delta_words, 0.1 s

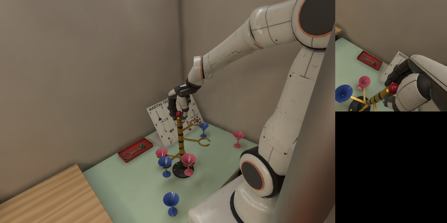R 17 437 731, 0 100 -1, -58 0 81, 22, tips 21 46 176, 34 88 178, 9 90 178, -15 61 79, -31 60 72. Base. Camera 790, -4 48 88, 100 9 0

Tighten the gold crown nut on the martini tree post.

R right 0 cw 8 tipright 1 close 15t502516495i498490497m499491497r500501500l501499500 B500500500
